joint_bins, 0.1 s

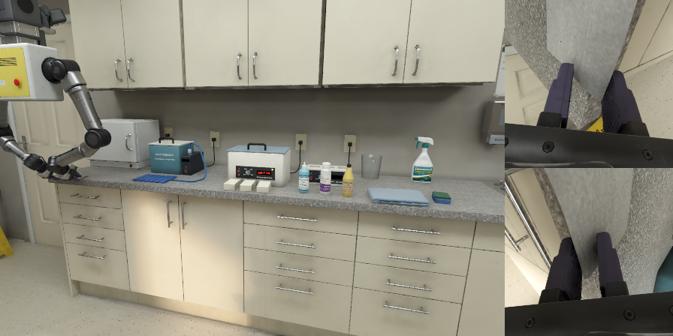R joints 5 25 -99 93 -49 -81 21, 167 -73 13, 77 1 -64, 64 1 77, 18. L joints 6 26 -99 94 -48 -82 23, 166 85 14, 77 1 -64, -64 -1 -77, 30. Torso joints 680. Base. Camera -1219 -1609 459, 94 28 -21, 28 -96 0

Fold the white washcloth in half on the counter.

128 128 128 127 127 128 129 146 128 128 128 128 128 128 128 151 128 128 128 128
